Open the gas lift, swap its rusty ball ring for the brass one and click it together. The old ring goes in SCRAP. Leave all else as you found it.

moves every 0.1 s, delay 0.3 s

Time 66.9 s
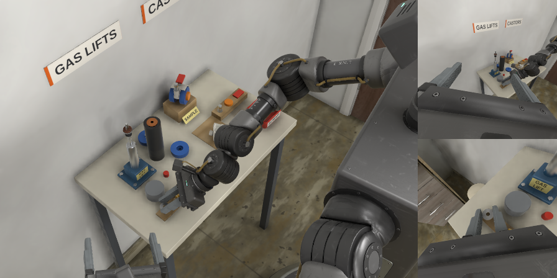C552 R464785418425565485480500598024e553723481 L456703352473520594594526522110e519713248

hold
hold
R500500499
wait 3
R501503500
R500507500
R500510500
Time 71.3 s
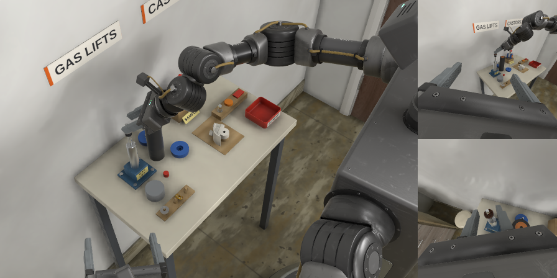C552 R442738452425565514518500598038e543698485 L456703352473520594594526522110e519713248

hold
R500500500500500500462
hold
hold
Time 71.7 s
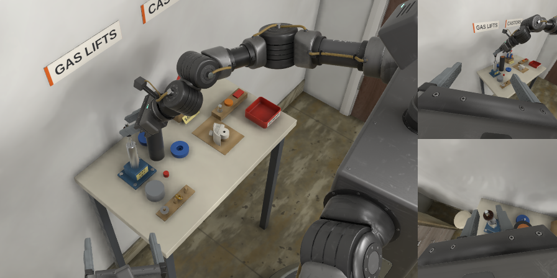C552 R441740453425564514518500598038e543698485 L456703352473520594594526522110e519713248

hold
hold
hold
R500494500
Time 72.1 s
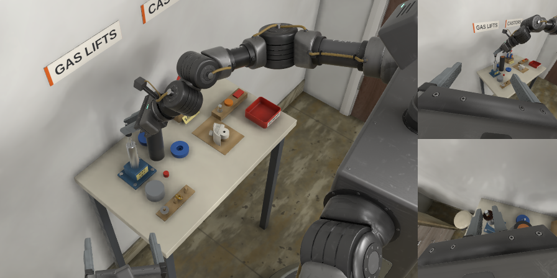C552 R441740453425565514519500598022e543698485 L456703352473520594594526522110e519713248

R500489499
R501486499
R501488500
R500492500
R500496500
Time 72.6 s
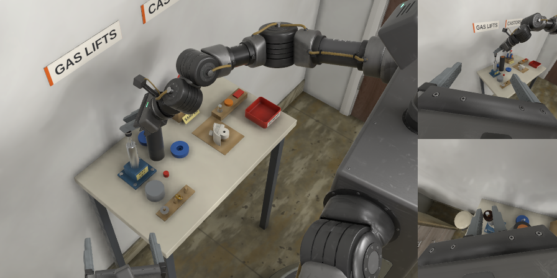C552 R441737452425564514519500598022e542697485 L456703352473520594594526522110e519713248

hold
hold
R500494500
R502488501
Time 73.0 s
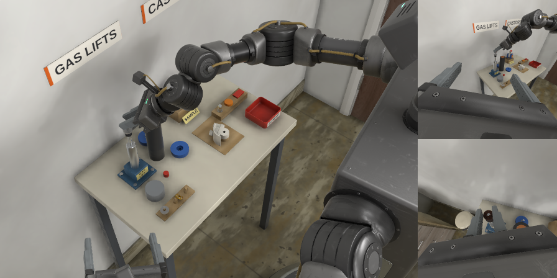C552 R441735452425565514518500598022e542696485 L456703352473520594594526522110e519713248

R508484505499501500500
R517487512499502499500
R530499521499504498500
R540513528499506497500
R547523531498507496500
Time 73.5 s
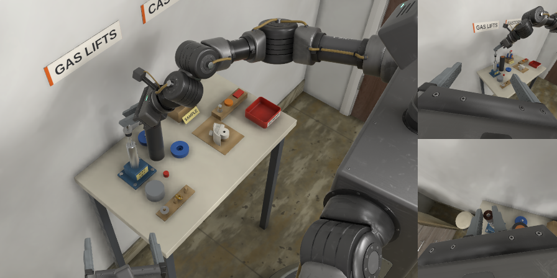C552 R443731453425565514519500598022e543694487 L456703352473520594594526522110e519713248

R548524532498507496500
R548524532499507496500e527505529
R547523532499507496500e526490531
R547523532499507496500e526479533
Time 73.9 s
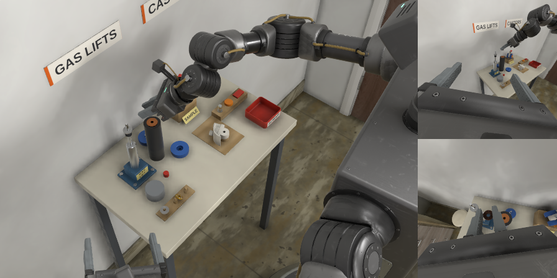C552 R458735464429568518526501596022e552700497 L456703352473520594594526522110e519713248

R549524533498508496500e527476532
R549524532498507496500e528475528
R548524532498507495500e530486526
R548524532498507495500
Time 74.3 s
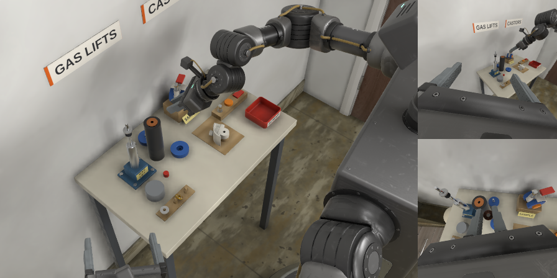C552 R476744476433571524535501594022e562695509 L456703352473520594594526522110e519713248

R548524532498507496500
R548523532498507497500
R549524531498507496500
R548523531499507496500
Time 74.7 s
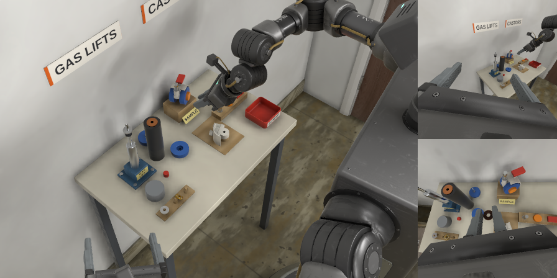C552 R494753488440575528544501590022e575693518 L456703352473520594594526522110e519713248

R548523531499507496500
R547522531499507497500
R547523531498507497500
R545526530498507497500
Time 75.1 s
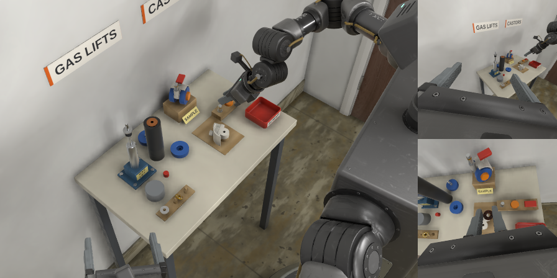C552 R513762500446578532552501585022e592697525 L456703352473520594594526522110e519713248

R542529527498506497500
R528530518499504498500
R514528509
R504519502
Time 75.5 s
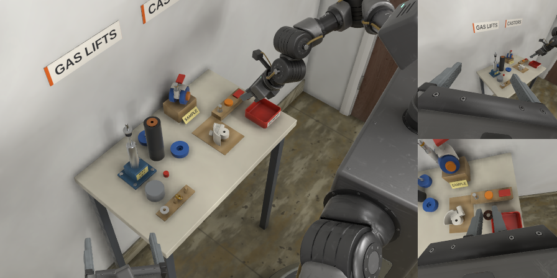C552 R530772512453581535560501580022e612700529 L456703352473520594594526522110e519713248

hold
hold
hold
hold
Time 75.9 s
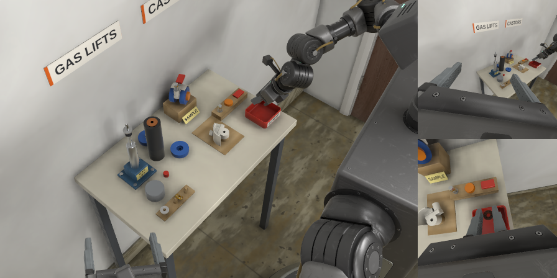C552 R536781516455582535562500579022e618704528 L456703352473520594594526522110e519713248

hold
R499500500
R499500499
hold
hold
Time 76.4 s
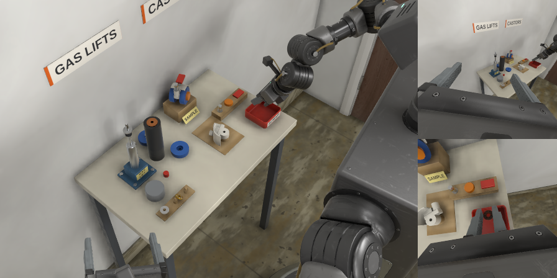C552 R536781515455582535562500579022e618703528 L456703352473520594594526522110e519713248

hold
R501510499
R502520497
R503527495
R503524496
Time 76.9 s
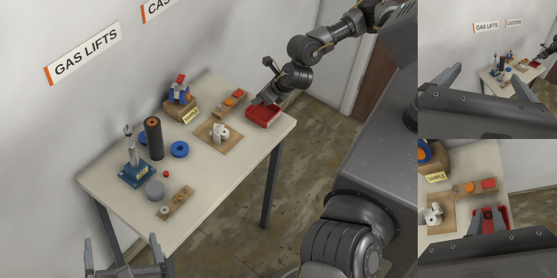C552 R536781515455582535562500579022e618704528 L456703352473520594594526522110e519713248

R503516497
hold
hold
hold
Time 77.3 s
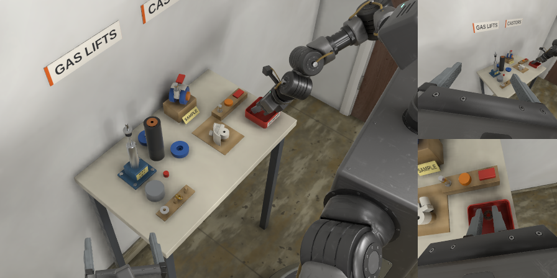C552 R537790514455582535562500579022e619709526 L456703352473520594594526522110e519713248

R500500500500500500510
hold
hold
hold
R499491499
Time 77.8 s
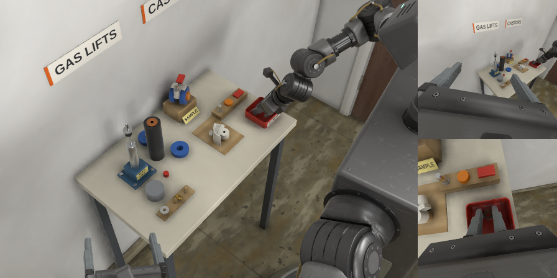C552 R537791514455582535562500579031e619709526 L456703352473520594594526522110e519713248

R497477497500499500500
R492463491500495501503
R485458482500489503500
R478462473499484505500
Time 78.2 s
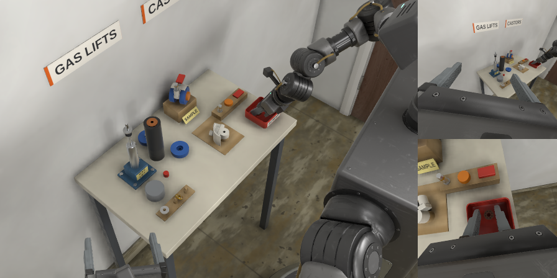C552 R536787513454582535562500579032e619708526 L456703352473520594594526522110e519713248

R474474468499482506500
R472486466499481506500
R472496465499480507500e496508497
R472499465499479507500
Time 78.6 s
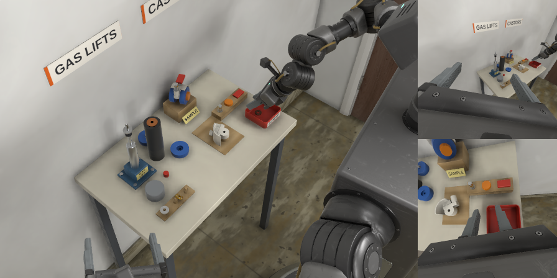C552 R529773504444579526546504589035e617703528 L456703352473520594594526522110e519713248

R472500465499479507500
R472499465499480507500
R473500464498480507500
R474500464498480507500
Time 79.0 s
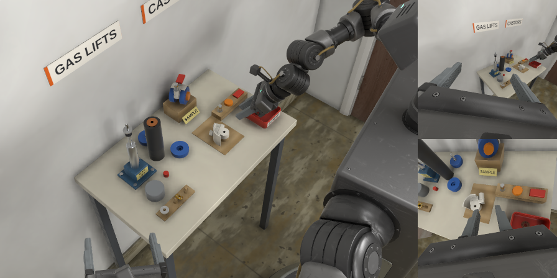C552 R518772491433574508521508598035e614707527 L456703352473520594594526522110e519713248

R474500464499480507500
R474500465499480507500
R474500464499480507500
R475500465499480507500
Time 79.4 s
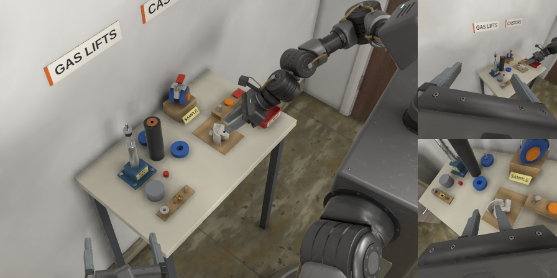C552 R508772477428568488494510599035e609712524 L456703352473520594594526522110e519713248

R475499464499480507500e473505491
R476500465499480506500
R476500465499480506500
R476500465499480506500
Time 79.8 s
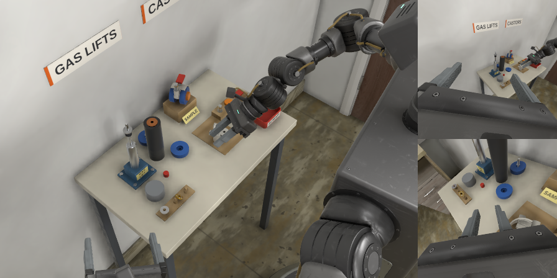C552 R498772463428561468466509594035e600716520 L456703352473520594594526522110e519713248

R476499464499480507500
R476500465499480507500
R477501465499480507500
R476508465499481506500
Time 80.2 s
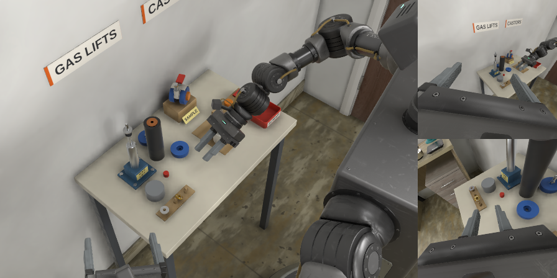C552 R489772449434555448442506581035e587717515 L456703352473520594594526522110e519713248

R476519464499482506500
R479526469499486504500
R486526479
R493521490500498501500
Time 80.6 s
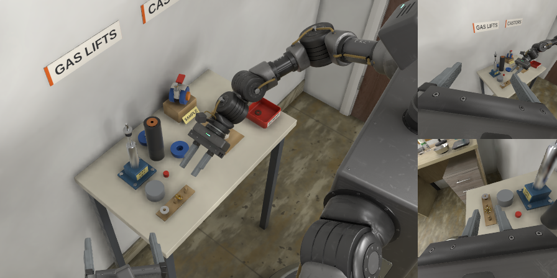C552 R480775436445549432423502563035e573719506 L456703352473520594594526522110e519713248

R498514496
R500507499
R500503500500500500500
hold
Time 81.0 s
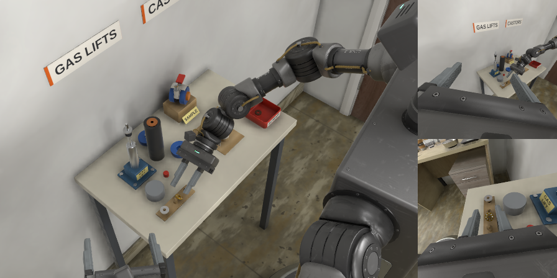C552 R476784430449547428418500558035e566723498 L456703352473520594594526522110e519713248

hold
R500500500
hold
hold
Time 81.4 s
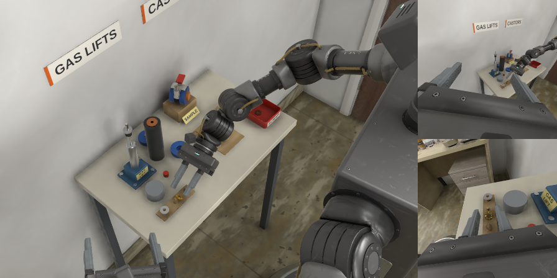C552 R476785430449547428418500558035e566723497 L456703352473520594594526522110e519713248

hold
hold
hold
R501500500
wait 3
R499505499
R499510498
R499513496
R499512496
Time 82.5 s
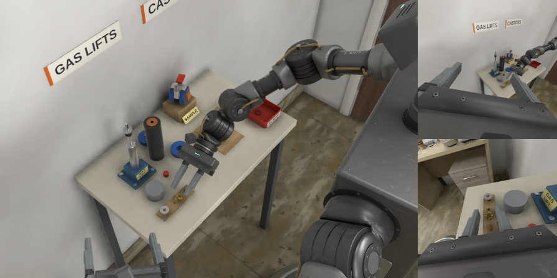C552 R476785430449547428418500558035e566724497 L456703352473520594594526522110e519713248

R499508498
hold
hold
R500499500500500500465
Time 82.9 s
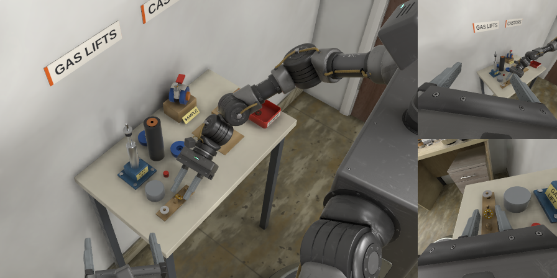C552 R475789428449547428418500558035e565726494 L456703352473520594594526522110e519713248

hold
hold
hold
hold
hold
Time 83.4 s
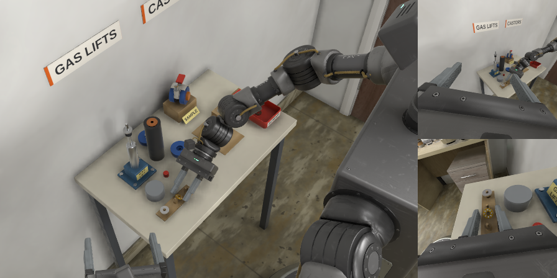C552 R475790428449547428418500558023e565726494 L456703352473520594594526522110e519713248

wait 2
R501494501
R501488501
R502482502
R502481502
R500475503
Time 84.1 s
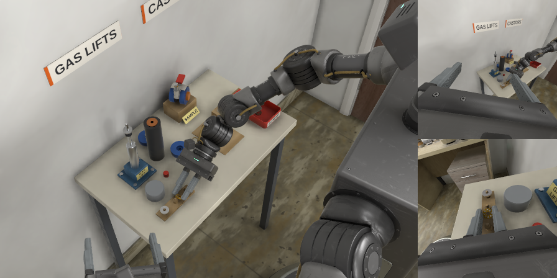C552 R475788428449547428418500558022e565725495 L456703352473520594594526522110e519713248

R497468503501501499500
R491458505503504496500
R485453509505508493500
R479454513506511491500
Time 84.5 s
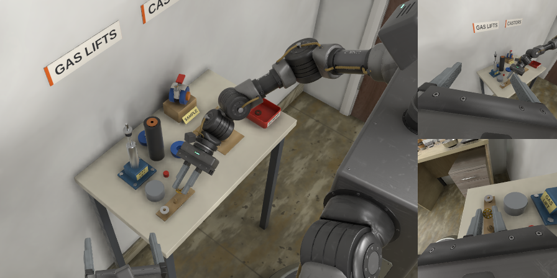C552 R475780429449547428419500558022e566720500 L456703352473520594594526522110e519713248

R476460515507513490500
R474464516508513489500
R473466517508513489500
R473467518508514488500
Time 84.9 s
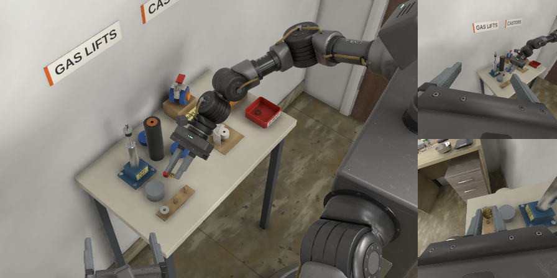C552 R469763433446556437426503567022e561707503 L456703352473520594594526522110e519713248

R474467517508514488500
R475467517509514489500
R475466517509514489500
R475467517509514489500
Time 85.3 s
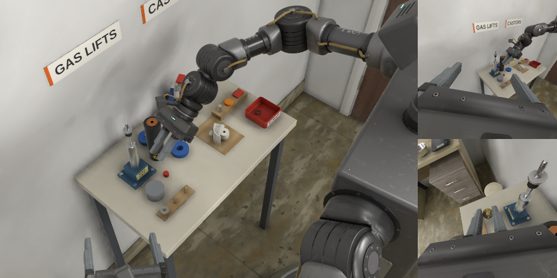C552 R459750440446570453440506579022e551692498 L456703352473520594594526522110e519713248

R475467517508514488500
R476469517508514488500
R478475516508513489500
R484491511507509493500
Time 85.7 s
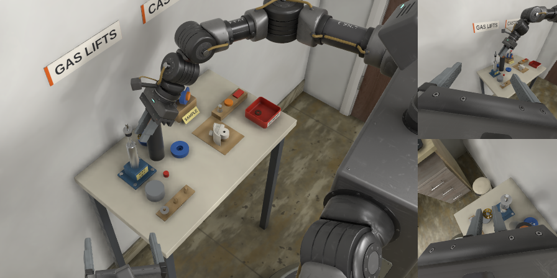C552 R449738446450582472456504590022e540675486 L456703352473520594594526522110e519713248

R491508506504505496500
R497514504
hold
hold
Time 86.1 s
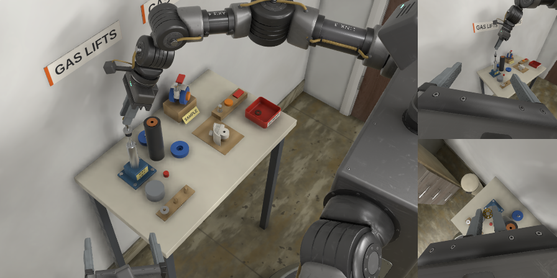C552 R442730451458590486470500595022e532667467 L455703352473520594594526522110e519713248

hold
hold
hold
R500504499
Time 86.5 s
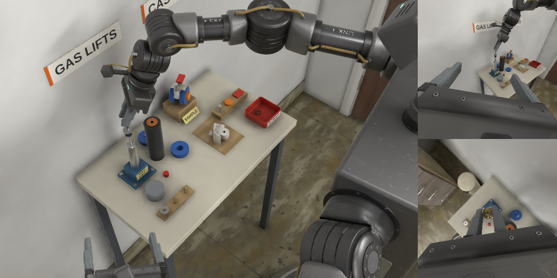C552 R442733452458590487471500596022e531668466 L456703352473520594594526522110e519713248

R500509499500501500500
R500512499
R500513500
R500514499
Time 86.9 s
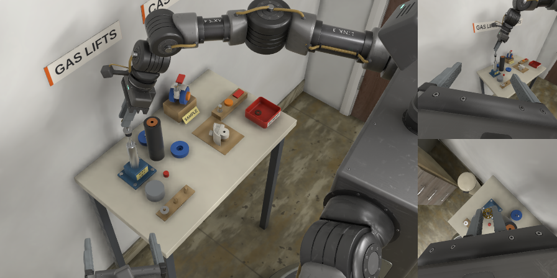C552 R441734452458590487471500596022e531669466 L456703352473520594594526522110e519713248

R500514499
R500509499
hold
hold
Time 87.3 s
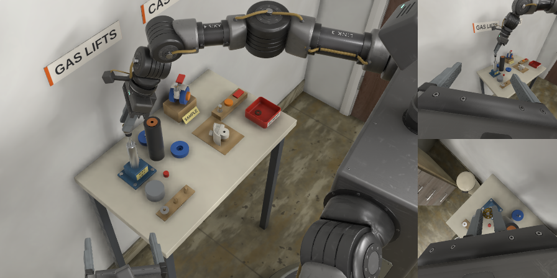C552 R441739452458590487472500596022e531672466 L456703352473520594594526522110e519713248

hold
R500500499500500500513
hold
hold
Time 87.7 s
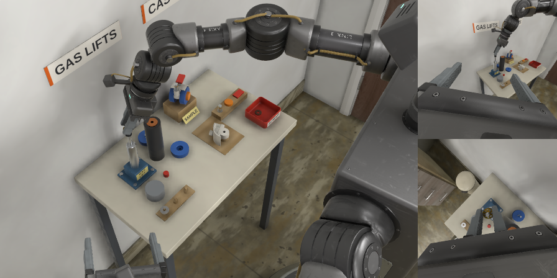C552 R441741452458590488472500596022e531672466 L456703352473520594594526522110e519713248

R501500501
R506497500500500501503
R516490498499500502500
R525495489499501505500
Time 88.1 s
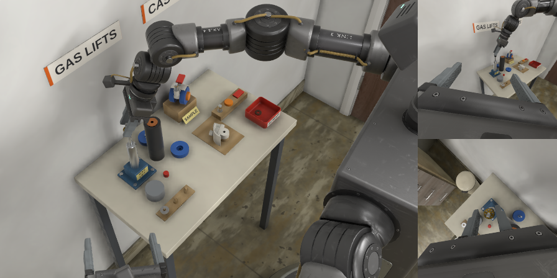C552 R441741451458590488472500596035e531672466 L456703352473520594594526522110e519713248

R530512479498502509500
R531531468497502511500
R530539464496502512500
R529539463496502512500
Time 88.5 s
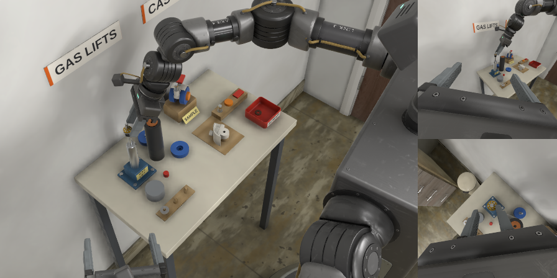C552 R449741447453587488473499596038e537675481 L456703352473520594594526522110e519713248

R529540463497502513500
R530540464497502513500
R529540464497502512500
R523543467497502511500
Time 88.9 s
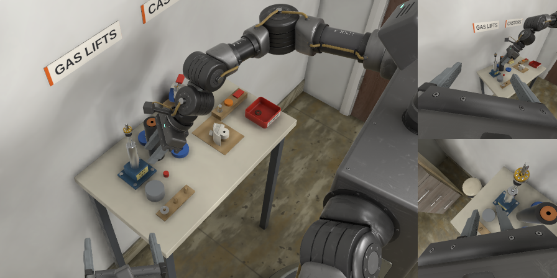C552 R460755434439578486476499597038e545693490 L455703352473520594594526522110e519713248

R513548471497502510500
R502548479498502507500e506535483
R493541487499501504500
R489525494
